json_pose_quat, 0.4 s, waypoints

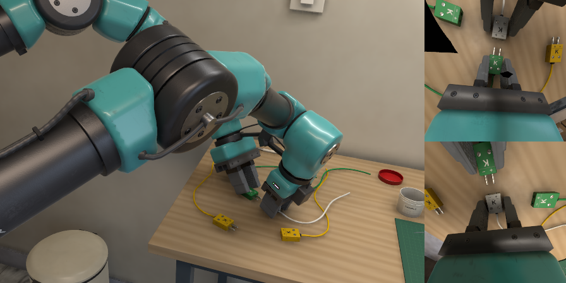R 778 -22 18, -5 32 -95, 98 17 1, 33. L 763 58 22, 10 -59 -80, -99 -17 0, 24. Camera 247 -541 537, 50 73 -46, 84 -54 6
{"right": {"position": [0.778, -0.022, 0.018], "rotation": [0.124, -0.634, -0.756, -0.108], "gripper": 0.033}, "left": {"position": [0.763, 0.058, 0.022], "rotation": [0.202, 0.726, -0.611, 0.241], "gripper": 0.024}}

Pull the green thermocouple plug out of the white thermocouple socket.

{"right": {"position": [0.778, -0.023, 0.036], "rotation": [0.124, -0.632, -0.757, -0.108]}, "left": {"position": [0.772, 0.068, 0.051], "rotation": [0.207, 0.712, -0.628, 0.237], "gripper": 0.012}}
